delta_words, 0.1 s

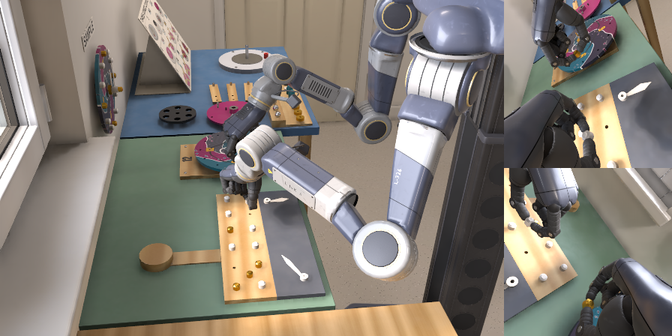R -27 692 1170, 0 100 0, -84 0 -54, 3, tips 17 34 106, 19 58 108, 7 45 62, -10 42 56, -22 41 51. L -16 713 1007, 0 100 -1, 35 0 -94, 3, tips 18 -34 106, 18 -59 107, 6 -45 63, -10 -43 56, -22 -42 51. Base. Camera 760, 0 52 85, 100 1 0

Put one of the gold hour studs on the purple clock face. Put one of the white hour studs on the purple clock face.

R left 6 up 5 away 47 cw 6 close 2t501505497i501494497m500500500r500500500l501500500 L right 9 up 5 away 51 tipaway 0 close 3t500495498i501505497m500501501r500501500l501501500 B500500500
